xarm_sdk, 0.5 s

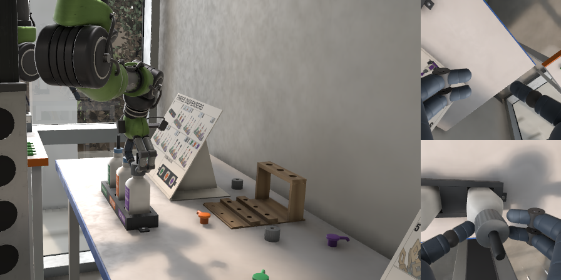R 226 -106 131, -2 -20 -98, -21 -96 20, 37, tips 0 -27 129, 12 27 130, -12 26 130. L 367 385 243, 0 0 -100, -34 94 0, 45, tips 0 32 130, 12 -31 131, -12 -31 131. Base. Camera -479 -1051 464, 69 69 -20, 71 -70 5
right.set_servo_cartesian([226.4, -106.1, 130.7, 168.6, -1.1, -12.4])
right.set_gripper_position(247)
right.move_thumb(0.0, -27.3, 128.9)
right.move_index(11.5, 26.6, 130.4)
right.move_middle(-11.5, 26.3, 129.5)
left.set_servo_cartesian([366.5, 385.3, 242.7, -179.9, -0.2, -160.1])
left.set_gripper_position(306)
left.move_thumb(0.0, 31.7, 129.5)
left.move_index(11.5, -30.8, 130.8)
left.move_middle(-11.5, -30.8, 130.8)
base.move(0.0, 0.0, 0.0)

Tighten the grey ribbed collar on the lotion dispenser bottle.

right.set_servo_cartesian([229.9, -105.8, 131.9, 160.1, -0.2, 59.0])
right.set_gripper_position(316)
right.move_thumb(0.0, -32.8, 128.8)
right.move_index(11.5, 32.0, 130.4)
right.move_middle(-11.5, 32.1, 130.5)
left.set_servo_cartesian([366.9, 385.2, 242.5, -179.8, -0.2, -160.1])
left.set_gripper_position(305)
left.move_thumb(0.0, 31.9, 129.1)
left.move_index(11.5, -30.8, 130.1)
left.move_middle(-11.5, -30.8, 130.1)
base.move(0.0, -0.1, 0.0)
